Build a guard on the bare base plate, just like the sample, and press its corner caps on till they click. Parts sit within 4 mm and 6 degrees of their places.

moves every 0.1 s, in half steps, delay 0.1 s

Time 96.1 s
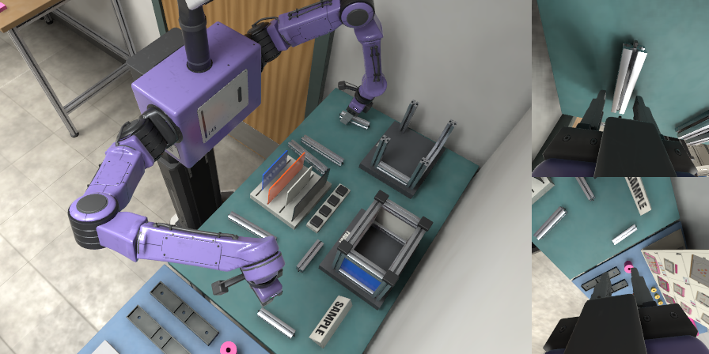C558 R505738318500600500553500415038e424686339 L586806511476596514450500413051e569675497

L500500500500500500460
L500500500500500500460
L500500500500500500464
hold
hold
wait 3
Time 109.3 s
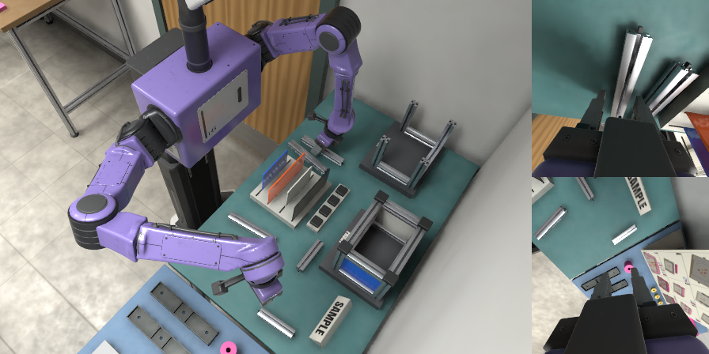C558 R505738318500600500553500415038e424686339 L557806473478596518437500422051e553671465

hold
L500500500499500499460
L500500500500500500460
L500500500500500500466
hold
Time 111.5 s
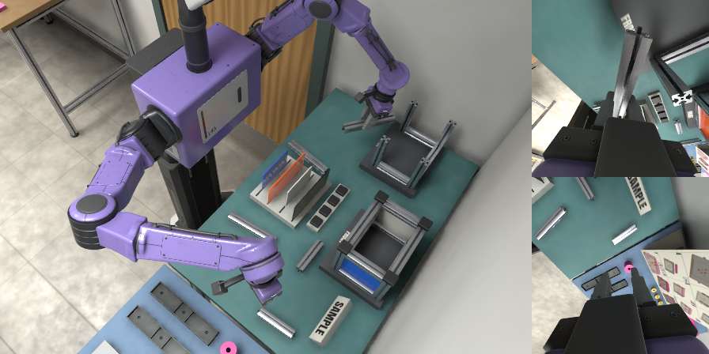C558 R505738318501600500553500415038e424686339 L595766470480598492535499406025e545655479

L605438493494414509500
L599458493496432507500
L588482496497452506500
L558512498497474503500
L531530500499486501500e530528495
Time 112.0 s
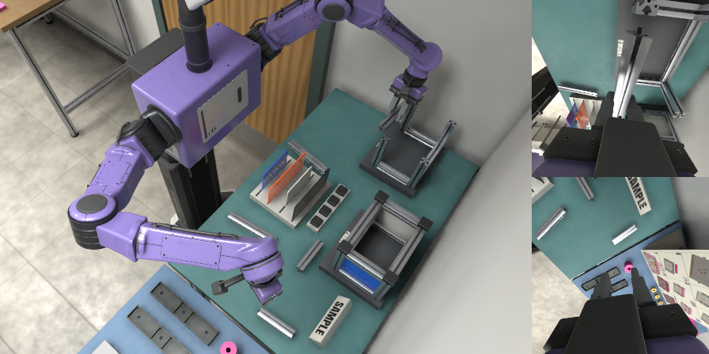C558 R505738318501600500553500415038e424686339 L615757469482596480576500435025e554661482

L508528500
hold
hold
hold
hold
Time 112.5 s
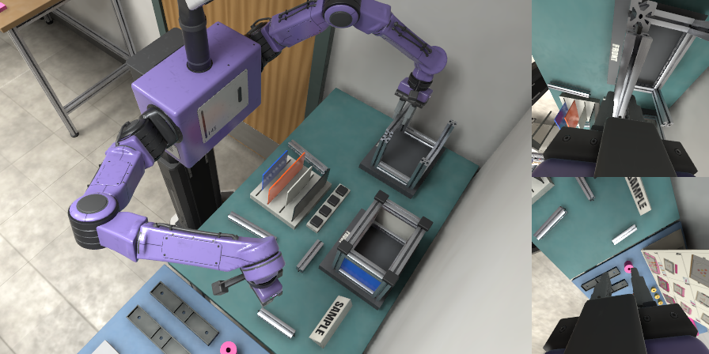C558 R505738318500600500553500415038e424686339 L617761469483596478579500438025e556663481

hold
L500500500
L500500500
L500502500
L500502500
L500504500
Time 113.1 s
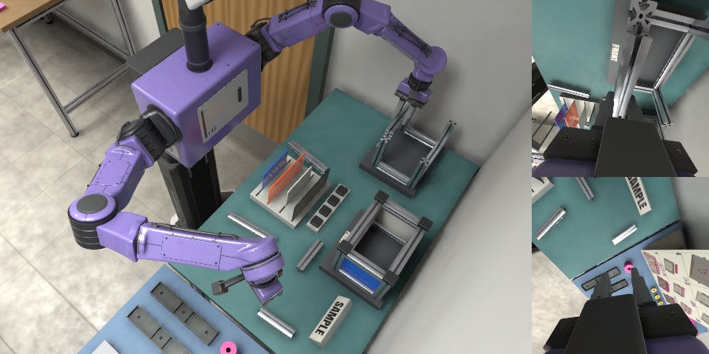C558 R505738318500600500553500415038e424686339 L617761469483596479579500438025e556663481

L500506500
L500510500
L500512500
L500512500
L500512500
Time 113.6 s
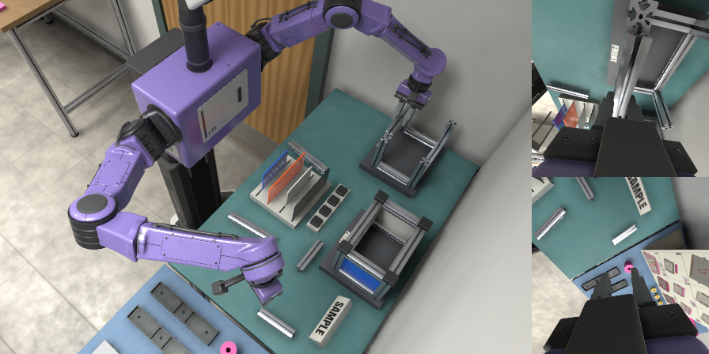C558 R505738318500600500553500415038e424686339 L618763469483596479579500438025e557664481

L500512500
L499512501
L499510501
hold
hold
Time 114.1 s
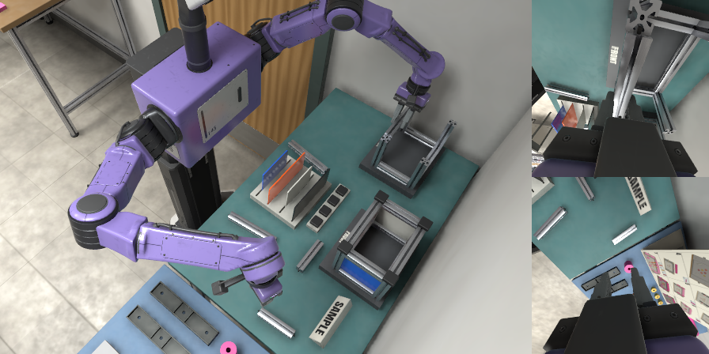C558 R505738318500600500553500415038e424686339 L618766469483596478579500438025e558665481

hold
hold
L499516499
L500536500
L500556500
L500568500
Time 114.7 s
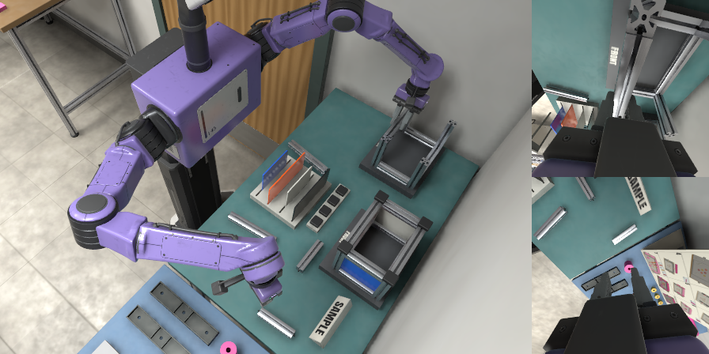C558 R505738318501600500553500415038e424686339 L617769469483596479579501438025e560668481

L500574500
L500576500
L500576500
L500576500e525548491
L499576501
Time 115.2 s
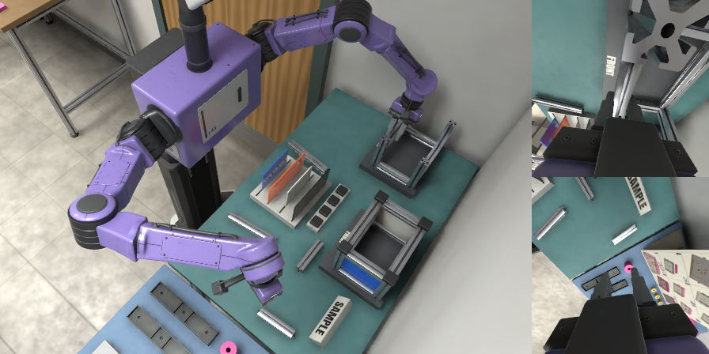C558 R505738318500600500553500415038e424686339 L618785469482596479579501438025e566677480

L499572501
L500562500
L500548500
L500528500
hold
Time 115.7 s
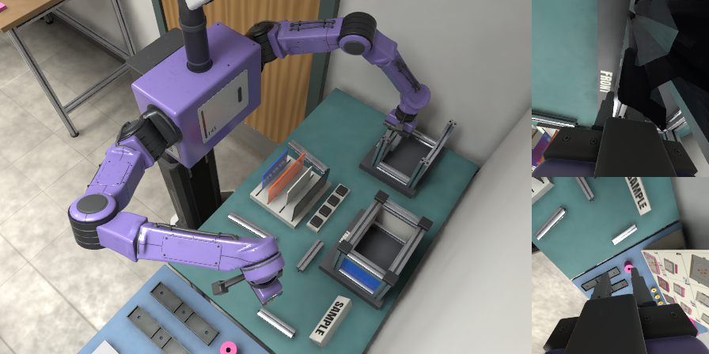C558 R505738318500600500553500415038e424686339 L618798469482596479579501438025e569684479

hold
hold
L499502501
hold
L499502501500500500513
hold
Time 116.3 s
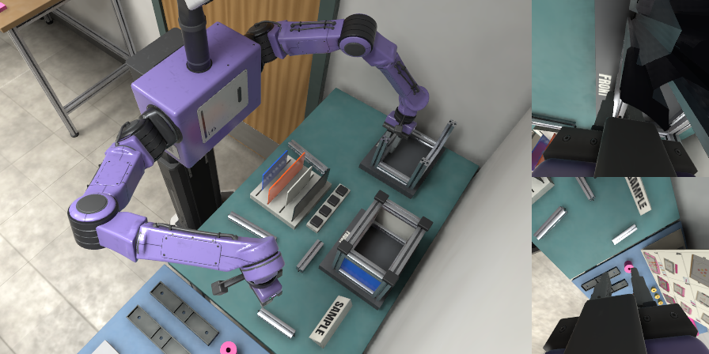C558 R505738318500600500553500415038e424686339 L617799469483596478579500438037e570685479

hold
hold
L500488500
L500468500
L500440500
L500414500
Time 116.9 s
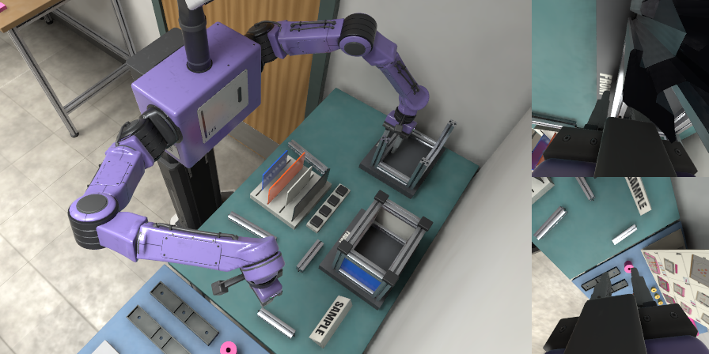C558 R505738318500600500553500415038e424686339 L618797469483596478579500438038e568682480

L499398499
L500390500e459434499
L499388499
L500388500
L500388500
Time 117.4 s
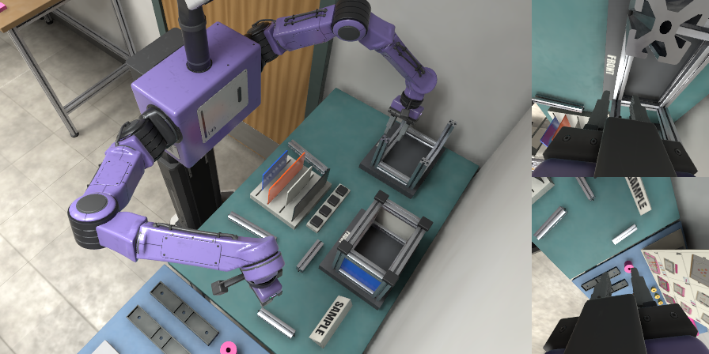C558 R505738318500600500553500415038e424686339 L617776469483596478579500438038e560669480

L501386501
L499386501
L499386501
L500388500e462462510
L500392500
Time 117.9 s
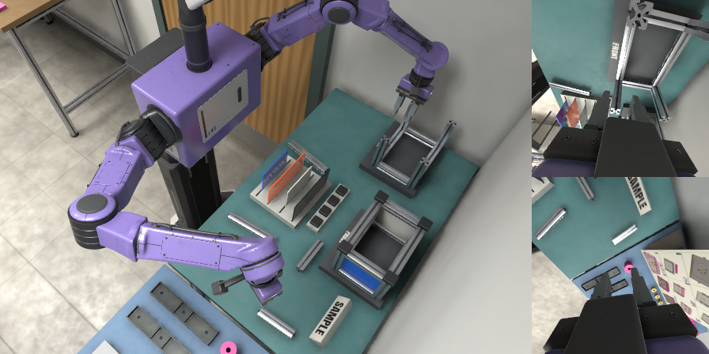C558 R505738318500600500553500415038e424686339 L617752469483596478579500438038e552659483

L500404500500500500492
L500422500
L500446500
L500472500
L500488500
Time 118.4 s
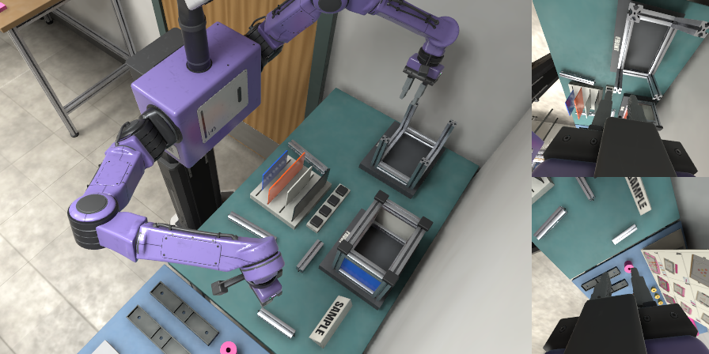C558 R505738318500600500553500415038e424686339 L617735469484596478579500438030e547654485

hold
hold
hold
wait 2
L499502499501502501500
L490510493501510501500
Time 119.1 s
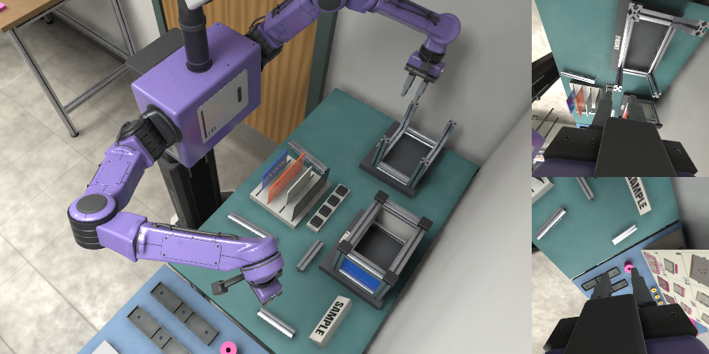C558 R505738318500600500553500415038e424686339 L617734469483596478579500438030e547654485

L474526483504522504500e500502494
L450546471506540506500e497500492
L426562456510558507500e496500490
L402576446511578508500e493500487
L380584440511600511500e491500486
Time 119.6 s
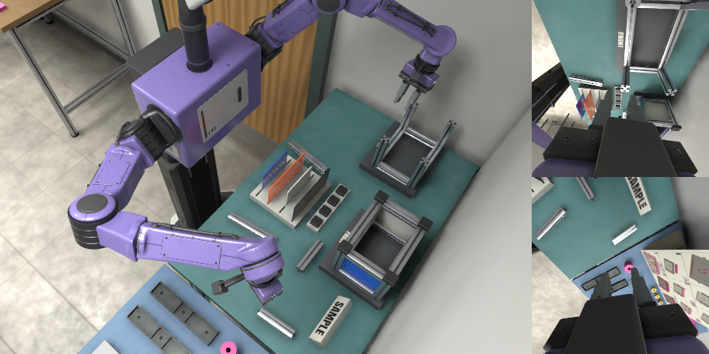C558 R505738318500600500553500415038e424686339 L609742464476596487561505421030e547654483

L360588437510620513500e490500482
L346584437507638513500e488498480
L338578440503652511500e486496480
L338568443500664511500e484496482
L339558447495672511500e483496483
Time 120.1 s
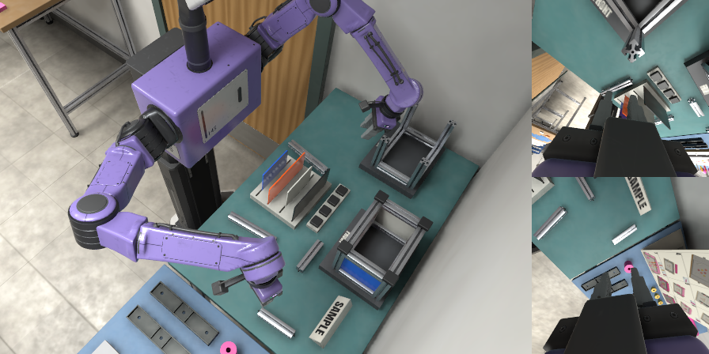C558 R505738318500600500553500415038e424686339 L579760451472594520473513404030e544654479

L345548450490674513500e481496485
L352538451487672513500e480494486
L361528454487664513500e481494488
L372520459486652512500e483494492
L385512466486634512500e486494495
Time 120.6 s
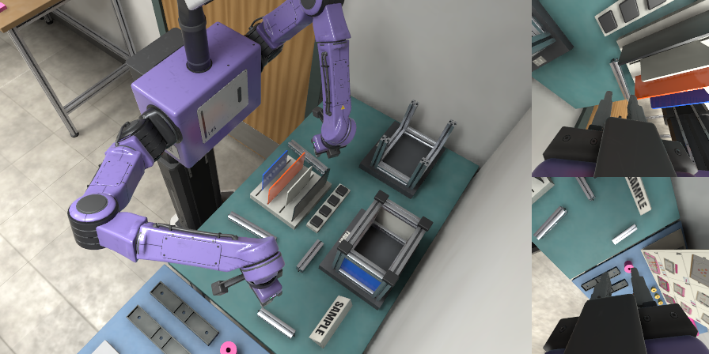C558 R505738318500600500553500415038e424686339 L548769440501594533400503494030e540653476

L402508475487614510500e489494497
L423504481490588507500e493496499
L447502488493560504500
L470500493496534504500
hold
